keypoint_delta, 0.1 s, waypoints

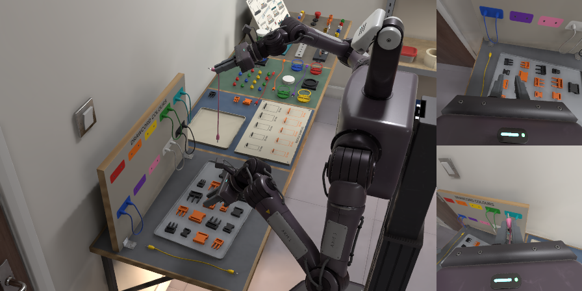R -1 880 1518, -90 43 -5, -6 0 100, 9. L -30 1110 1119, -65 73 20, 29 0 96, 24. Base. Camera 1276, 0 63 78, 100 0 0

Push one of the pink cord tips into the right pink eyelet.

R500499501500502508501502489 L500500500500500500500500500 B486562499
